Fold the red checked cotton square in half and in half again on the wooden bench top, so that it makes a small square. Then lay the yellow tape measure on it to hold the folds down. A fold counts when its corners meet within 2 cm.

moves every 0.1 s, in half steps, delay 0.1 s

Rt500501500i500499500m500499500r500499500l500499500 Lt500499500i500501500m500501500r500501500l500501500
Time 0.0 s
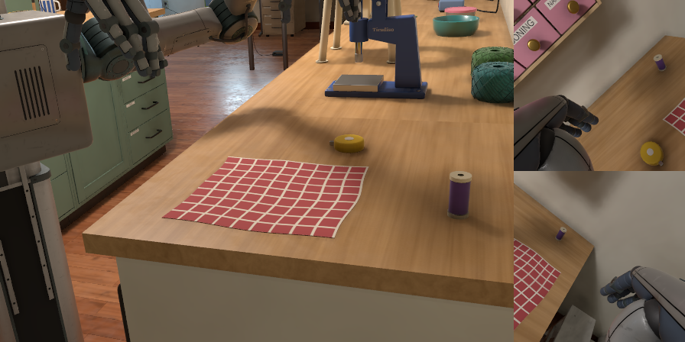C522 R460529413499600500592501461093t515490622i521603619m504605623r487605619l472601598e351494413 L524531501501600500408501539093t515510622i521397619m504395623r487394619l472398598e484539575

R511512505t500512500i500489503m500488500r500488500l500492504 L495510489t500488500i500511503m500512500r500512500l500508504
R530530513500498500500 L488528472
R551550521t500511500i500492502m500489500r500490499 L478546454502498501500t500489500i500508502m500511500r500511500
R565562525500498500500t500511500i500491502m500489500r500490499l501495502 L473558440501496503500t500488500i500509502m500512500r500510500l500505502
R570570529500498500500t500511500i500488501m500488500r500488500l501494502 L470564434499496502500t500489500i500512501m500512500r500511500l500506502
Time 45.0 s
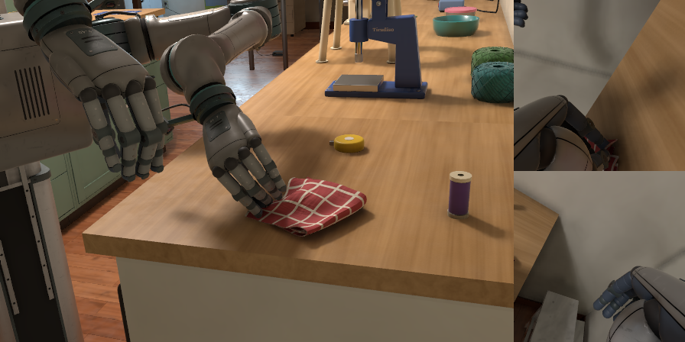C522 R466549390500600500577500436046t515517622i521578623m504578623r487578620l473580607e359500409 L497582430553585496502504600000t516452619i521440622m504456621r487450619l473432608e498536539

L510488507t505470479l500502500
L510492510r500502500
L510498510t504482489l500502500
L510506510t504486492m500503498l500502500
L508508506
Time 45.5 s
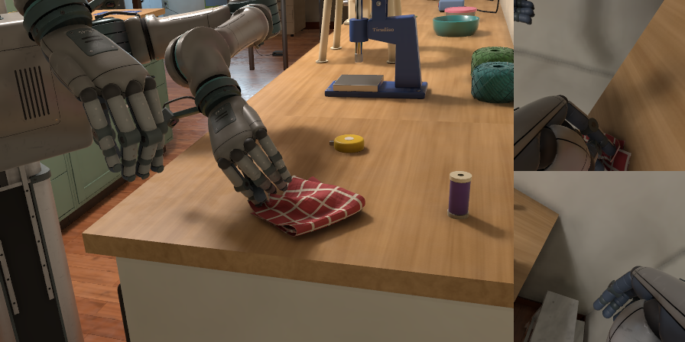C522 R467549390500600500577500436046t515517622i521578623m504578623r487578620l473580607e359500409 L499579431553585496502504600000t517435610i527450619m505460618r487452619l472434608e497535542

L503504502t504486490l500502500
Li493511495m500505497
Ll501502500
Li495514494l501502500
Li499517493
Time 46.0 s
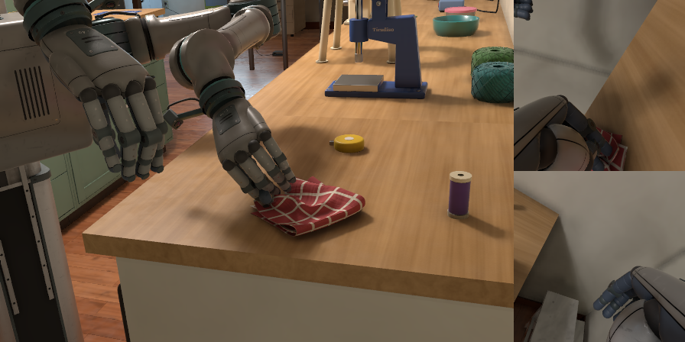C522 R466549390500600500577500436046t515517622i521578623m504578623r487578620l473580607e359500409 L500580432553585496502504600000t514432611i521447620m505459619r487452619l472437608e497536543

Ll500503500
hold
Ll500503500
Ll500503499
Ll500503499
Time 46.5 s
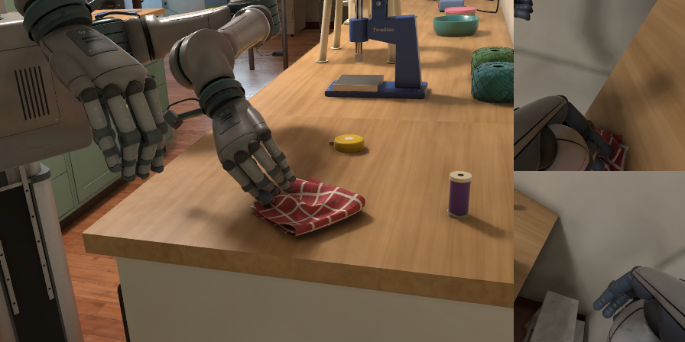C522 R467549390500600500577500436046t515517622i521578623m504578623r487578620l473580607e359500409 L500580432553585496502504600000t514433611i522448620m505459619r487453619l472441608e497536543

Ll500501500
Ll500498500
hold
Ll501500500
Ll500498500
hold
Ll500499500
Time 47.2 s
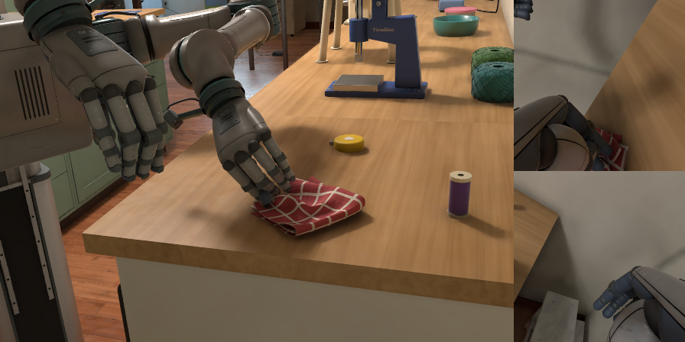C522 R467549390500600500577500436046t515517622i521578623m504578623r487578620l473580607e359500409 L500580432553585496502504600000t514433611i522448620m505459619r487453619l473442607e497536543

Ll500499500
Ll500498500
Ll500499500
Ll500499500
Ll500499500
hold
hold
Ll500499500
hold
Ll500499500
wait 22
Lt505492493i498513494m500502498r500498501l501499500
L501500503t502511504i499502499m499490503r499490501l500497500
L501502503t502526509i500490502m499481504r500487501l500495500
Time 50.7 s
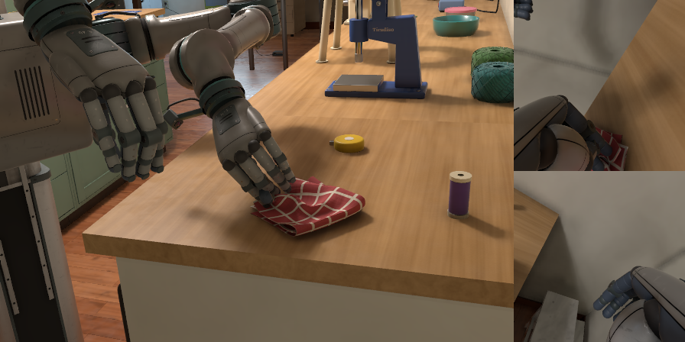C522 R467549390500600500577500436046t515517622i521578623m504578623r487578620l473580607e359500409 L500580432553585496502504600000t515433611i522447620m505459619r487451619l473437607e497536543

L501502503t501533511i501487502m499477505r500485500
Li500488502m499479505
L501500503t500532513m499480506r500493499
L499500504t500533513
L499500504
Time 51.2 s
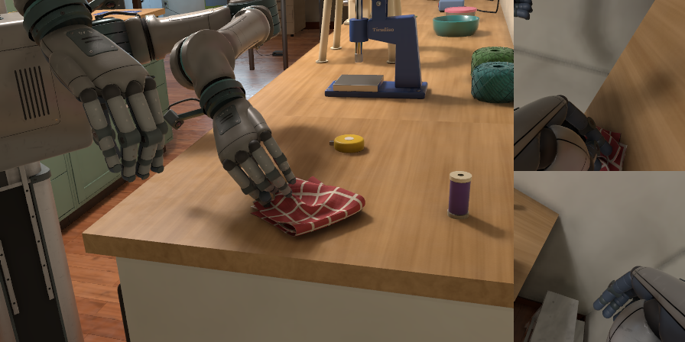C522 R467549390500600500577500436046t515517622i521578623m504578623r487578620l473580607e359500409 L500581433553585496502504600000t515434608i522447620m505458614r487434619l472432607e497536544

L501498506m499481508
L501498506t499534514
L501496506
L499494504
L499492504
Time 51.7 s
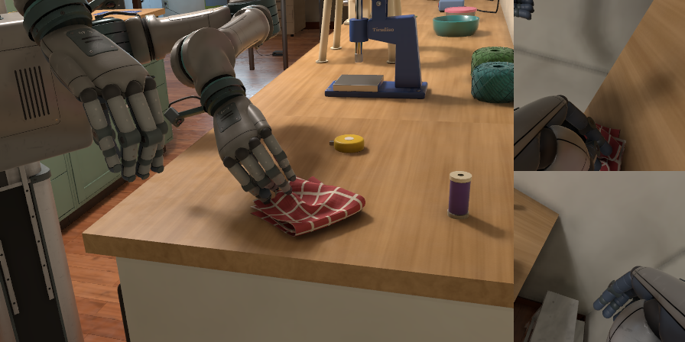C522 R467549390500600500577500436046t515517622i521578623m504578623r487578620l473580607e359500409 L500580435553585496502504600000t515434608i522448620m505458614r487433619l472432607e497536545

L499490504
L499488504
L501486503
L500482500
L500482500t498535515i501486503m498480508
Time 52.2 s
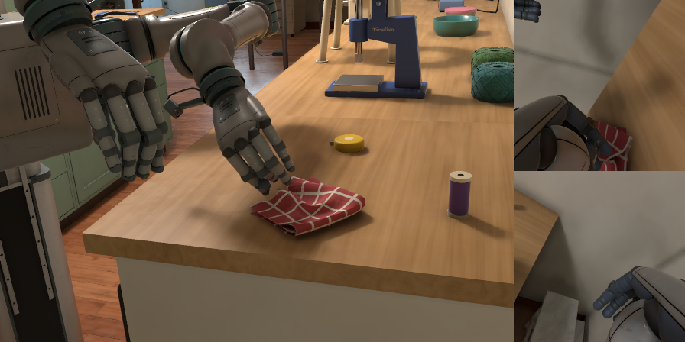C522 R467549390500600500577500436046t515517622i521578623m504578623r487578620l473580607e359500409 L500577436553585496502504600000t515434608i522448620m505458614r487433619l472432607e497535546

Li501485502
Lt497538515i502485502m497480507
L500500500t497538515m497481506
Lt497536516i503486503m497482506
Lt497535513m497482505
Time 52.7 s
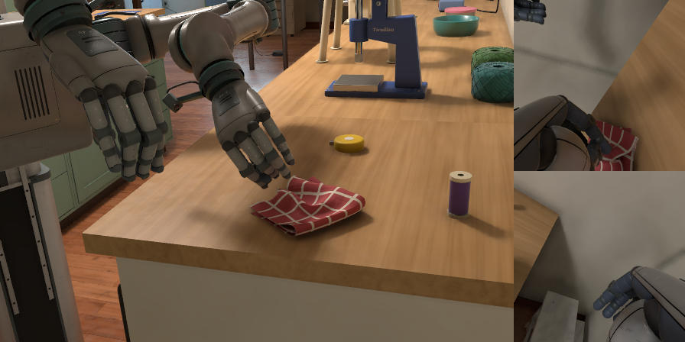C522 R467549390500600500577500436046t515517622i521578623m504578623r487578620l473580607e359500409 L500575436553585496502504600000t514439610i523447618m504451615r487433619l472432607e496534546

Lm498484505
Lt496533511i503488503m498485505
Lt499515502i501495501m499493502l500499500
L502498501501508498500t501516500i498485502m499485502r500490500l501491500e500510507
L505496503504518498500t502524500i498475501m499480501r500481501l500482498
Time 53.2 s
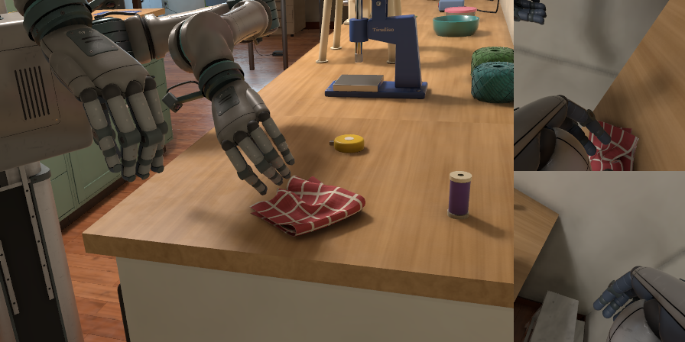C522 R467549390500600500577500436046t515517622i521578623m504578623r487578620l473580607e359500409 L500575435553585496502504600025t511473623i526433621m501432621r487433619l472432607e496534546

L508496506504522498500i499479501m500482501
L507496505504524498500t501512499i498488499m501487500r501490500l500486496
L504496505504524498500i498497500m503494500r501493499
L505496503506524499500t501500499
L507498505506524499500t501500500i499500500
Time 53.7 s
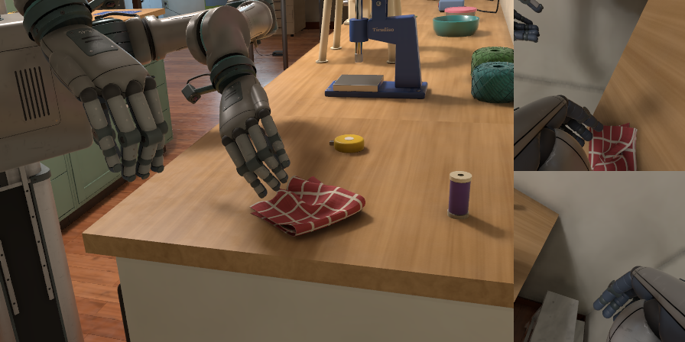C522 R467549390500600500577500436046t515517622i521578623m504578623r487578620l473580607e359500409 L502574436553584488524499597070t513495622i523410622m503410622r488412619l473410604e496536550

L507498505504524498500
L507498505504524498500t501500500i499501500m501500501
L507498505506524499500
L507500505507526497500
L507500505505526496500
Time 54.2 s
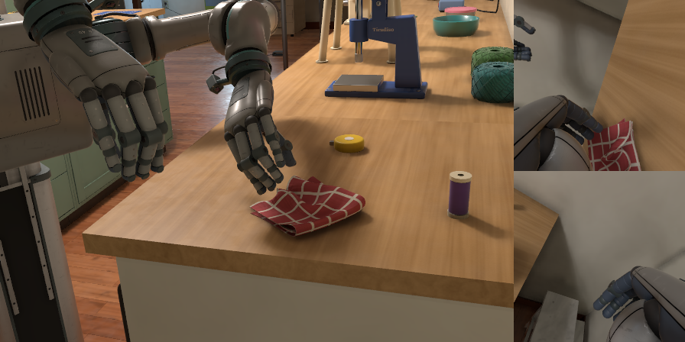C522 R467549390500600500577500436046t515517622i521578623m504578623r487578620l473580607e359500409 L503573437551584480545494589070t515495622i521411622m504410623r488410619l473409604e495537553

L507500505504524498500
L508500506506524499500
L508500506506524499500
L508500506506524499500
L508502506506524499500
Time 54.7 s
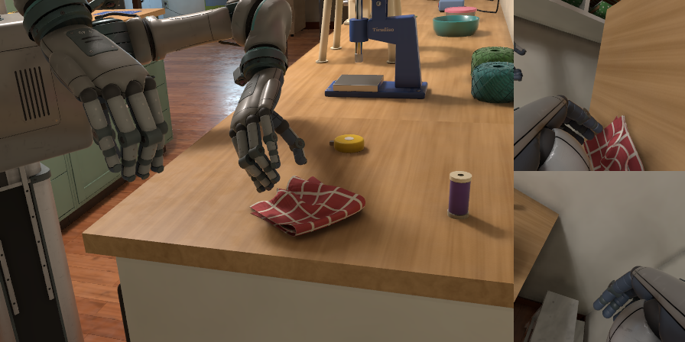C522 R467549390500600500577500436046t515517622i521578623m504578623r487578620l473580607e359500409 L505573439547584473564489576069t515495622i521411622m504410623r488410619l473409604e495537553

L507502505505526496500
L507502505505524496500
L508502506506524499500
L508504506506524499500
L508504503507524497500
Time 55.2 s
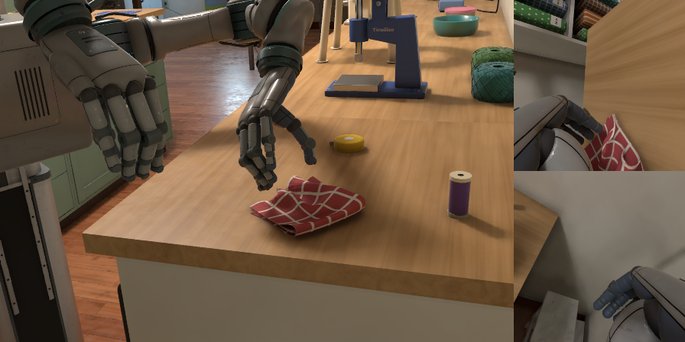C522 R466549390500600500577500436046t515517622i521578623m504578623r487578620l473580607e359500409 L507574440541585467580484558069t515495622i521411622m504410623r488410619l473409604e496537551

L506502502504516498500
hold
L502500501500502500500
hold
L500502500
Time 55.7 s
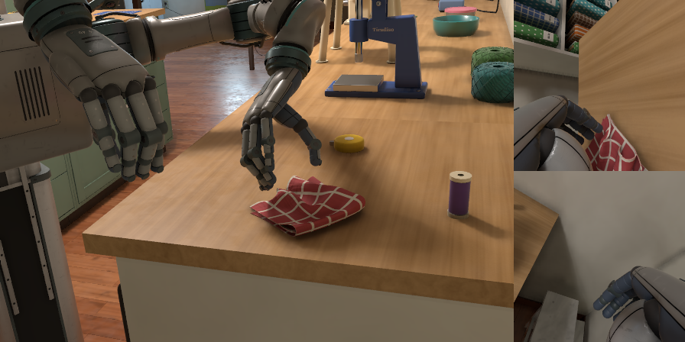C522 R466549390500600500577500436046t515517622i521578623m504578623r487578620l473580607e359500409 L508574440539585465585482549069t515495622i521411622m504410623r488410619l473409604e496537549

hold
L499506502
L502514504501502498500
L504520505501504498500
L503522502
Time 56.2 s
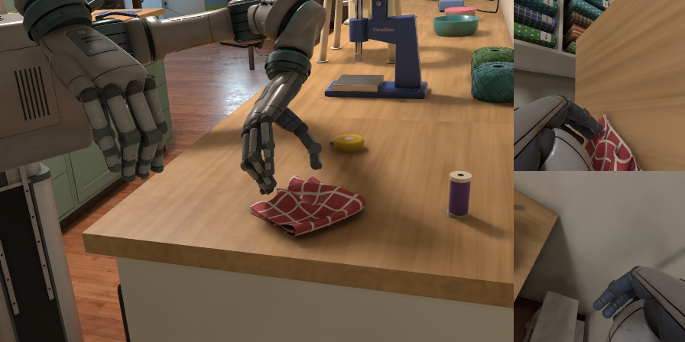C522 R466549390500600500577500436046t515517622i521578623m504578623r487578620l473580607e359500409 L508577441539585465585481548069t515495622i521411622m504410623r488410619l473409604e496537550

L502520501
L502516501
L500510500
L500506500
hold
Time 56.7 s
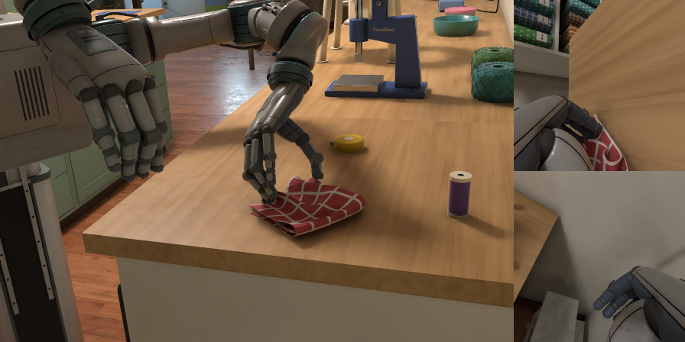C522 R466548390500600500577500436046t515517622i521578623m504578623r487578620l473580607e359500409 L508580441539585464586481548069t515495622i520411623m504410623r488410619l473409604e496538550

Li501499500
hold
L498506499
L497506498
L495506497499500502500i501498500e501506498
L495506494e501508498
L495506494499500504500i502497499e501508498
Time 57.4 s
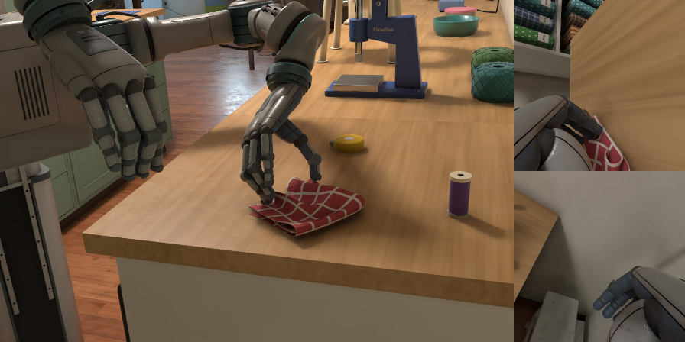C522 R466548390500600500577500436046t515517622i521578623m504578623r487578620l473580607e359500409 L507580441538585463586483548068t515495622i520413623m504410623r488410619l473409604e496539550

L493506495498500506500
L495506497
Li502498500
Li501499500
Li501501501
Li501502501
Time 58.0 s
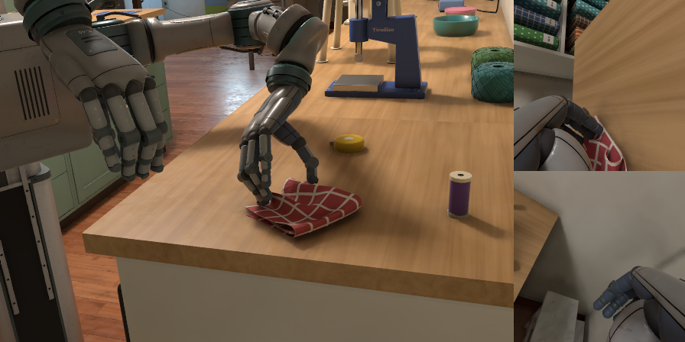C522 R466549390500600500577500436046t515517622i521578623m504578623r487578620l473580607e359500409 L506580440535586462586486548068t515495622i521413622m504410623r488410619l473409604e496540550

L498506499499500502500i501503500
L497508498498500506500
L497508498496500509500
L498508496495500511500
L499510497495500511500i501499500
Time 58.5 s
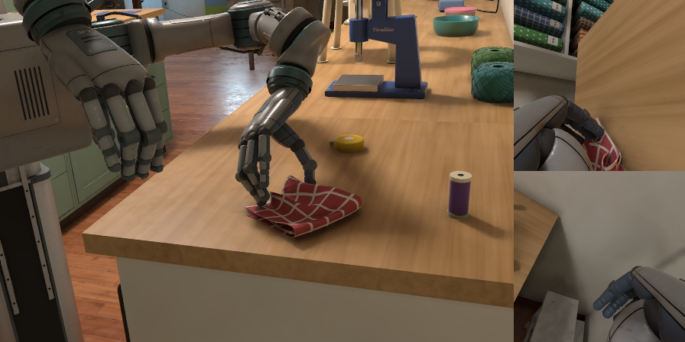C522 R466549390500600500577500436046t515517622i521578623m504578623r487578620l473580607e359500409 L505581439531586460587491549066t515495622i521418623m504410623r488410619l473409604e496541550

L498510499494500508500i501500501
L498508499497500505500
Li501500500
Li501498500
Li501497499
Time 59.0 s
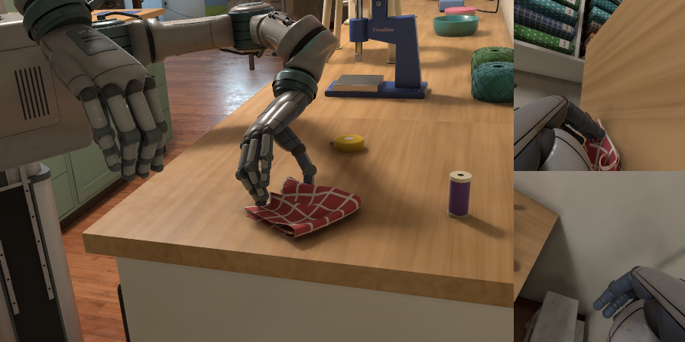C522 R466548390500600500577500436046t515517622i521578623m504578623r487578620l473580607e359500409 L505582439525586456587499549065t515495622i521420624m504410623r488410619l473409604e496542551

Lt500501500i501494499m500499500r500498500l500499500
L503506499t500504500i501490499m500496500r500496500l500497499
Li501490499
L503506502
L505504503
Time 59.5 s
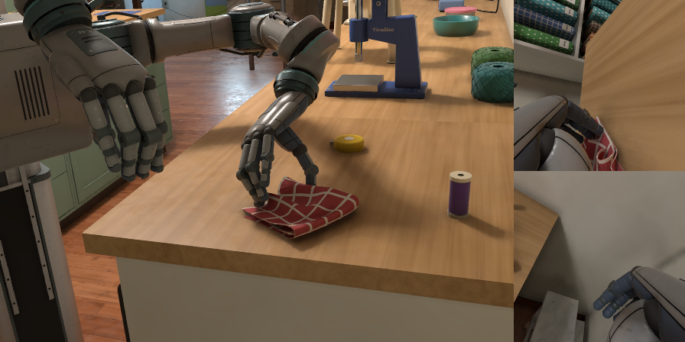C522 R466549390500600500577500436046t515517622i521578623m504578623r487578620l473580607e359500409 L505582439525586456587499549073t515498622i521413623m504407623r488407619l472407603e496542551

L505504503502500497500i501499500
L505504503i501501500
L505504503i501503501
L507504505i501504501
Li501506501
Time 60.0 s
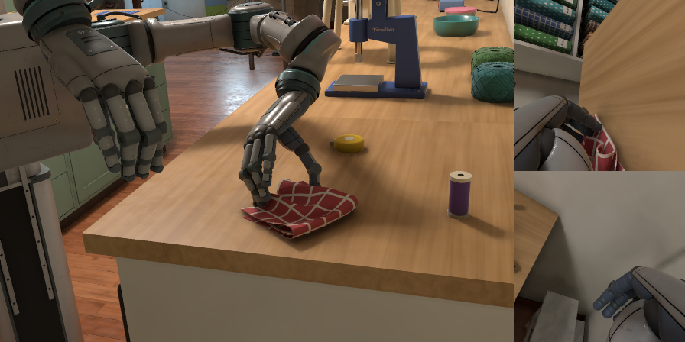C522 R466549390500600500577500436046t515517622i521578623m504578623r487578620l473580607e359500409 L506582440526586457587498549077t515499622i521408622m504406623r488406619l472407603e496542552

hold
hold
hold
L504496501i501503500
L503490502t500494500i500513501m500505500r500507500l500505502
L497482498507498490500t500488500i500515501m500511500r500513500l500510503
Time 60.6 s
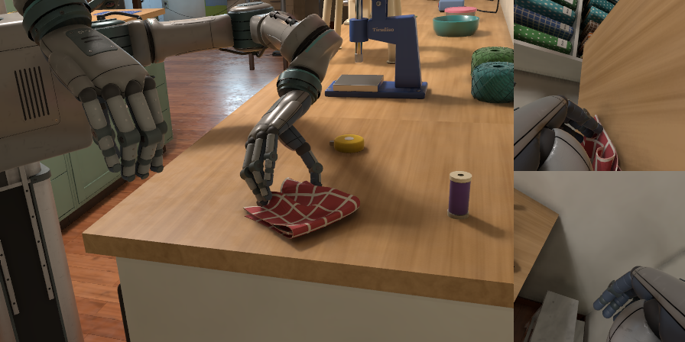C522 R466549390500600500577500436046t515517622i521578623m504578623r487578620l473580607e359500409 L507582440526586457587498549074t515499622i521413623m504406623r488406619l472407603e496542552

L492474494511498481500t500488500i499512500m500511500r500513500l500510503
L490474490513498477500t500491500i500504500m500511500r500512500l500509503
L490478490512500479500t500494500i500505500m500512500r500512500l500506502
L491484492509500487500t500495500i500504500m500513500r500510500l500507501
L493490493506500492500t500493500m500506500r500505500l500509501
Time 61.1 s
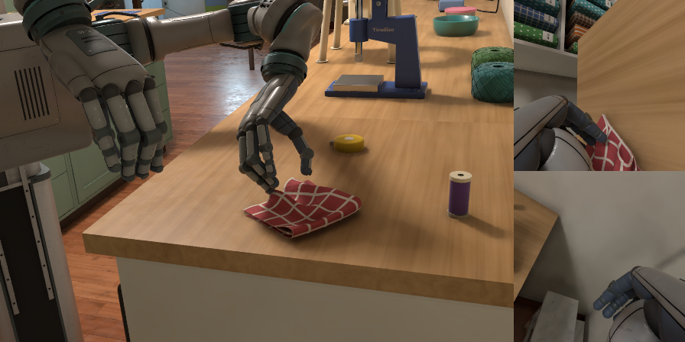C522 R466549390500600500577500436046t515517622i521578623m504578623r487578620l473580607e359500409 L506576439540585465585480549045t515485622i521427624m504422623r488424619l472419607e496538548

L495494494505500493500t500492500m500505500r500502500l500505501
L493496493503500492500t500499500i500504500m500502500r500503500l500507501
L493498493503498492500t501488496i500515497m500508498r500511500l500512500
L492500494503498495500t500496500i500501500m500501500r500502500l500503500
L492500494502500497500i500495500r500497500l501497500
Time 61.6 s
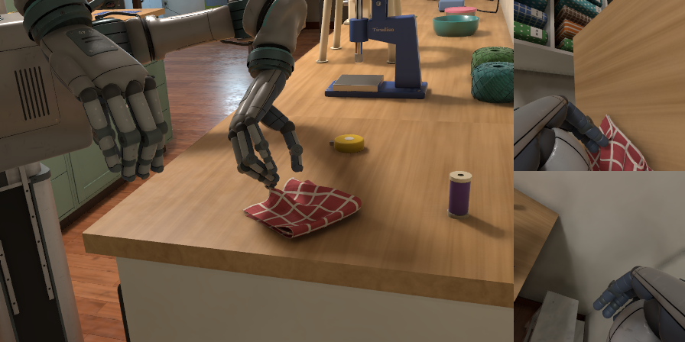C522 R467549390500600500577500436046t515517622i521578623m504578623r487578620l473580607e359500409 L504574437546583468583473548031t515478622i521433623m504431623r488431619l472429608e497535545

L493500493502500497500
L495500494
L496502495501498498500l500499500
L495504494502498497500l500499500
L493504493502498497500l499500500
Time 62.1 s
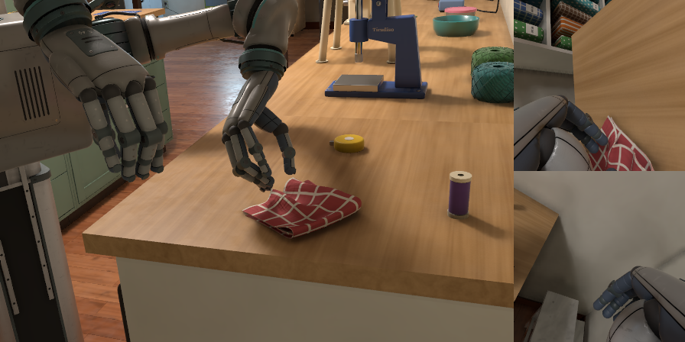C522 R466549390500600500577500436046t515517622i521578623m504578623r487578620l473580607e359500409 L503574436549582471582469549028t515474622i521431623m504432623r488430619l473429608e497534543

L495504494502498497500l500500499
L496504495501498498500l500500499
L496504495500496500500l501500500
L498504496499496502500
hold
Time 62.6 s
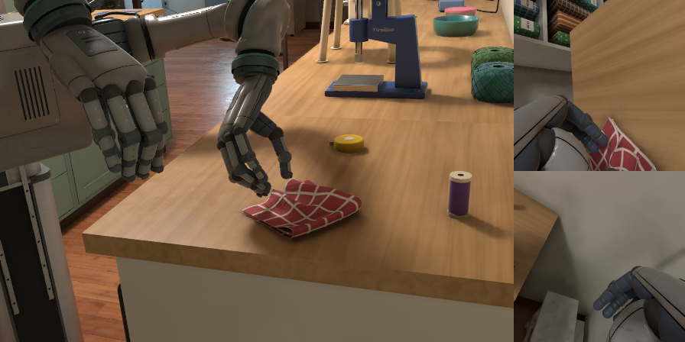C522 R467549390500600500577500436046t515517622i521578623m504578623r487578620l473580607e359500409 L502575434551582473580467550028t515474622i521431623m504431623r488430619l473428607e497534541

hold
hold
L502510501l499500500
L503520499
L504522501498500503500
